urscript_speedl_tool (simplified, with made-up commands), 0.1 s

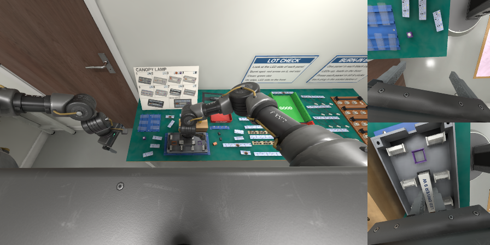R 22 752 267, 0 100 0, 1 0 -100, 21. L -351 639 234, 0 100 0, -26 0 -97, 110. Base. Camera 782, 0 88 48, 100 0 0

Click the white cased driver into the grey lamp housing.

right: speedl(in_tool([0.000, -0.001, 0.019, 0.00, 0.00, 0.00]), a=5)
right: rq_move(181)
left: speedl(in_tool([0.000, 0.000, 0.000, 0.00, 0.00, 0.00]), a=5)
left: rq_move(0)
set_base([0.000, 0.000, 0.00])
